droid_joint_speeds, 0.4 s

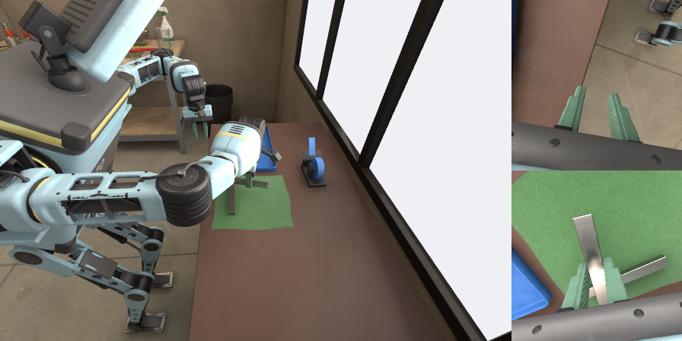R joints 117 5 -94 73 -89 87 -99, 543 18 60, -1 0 -100, -24 -97 0, 19. L joints 115 73 -89 138 88 -88 -19, 354 295 78, 3 -2 -100, -99 -11 -2, 30. Torso joints 401. Base. Camera 499 -587 634, 8 75 -65, 100 -8 3

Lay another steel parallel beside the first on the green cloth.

[-0.01, 0.10, 0.00, 0.18, -0.02, -0.02, 1.02, 1.00, -0.12, -0.46, 0.01, 0.05, -0.42, 0.18, 1.64, 0.77, -0.001, 0.000, 0.000, 0.000]
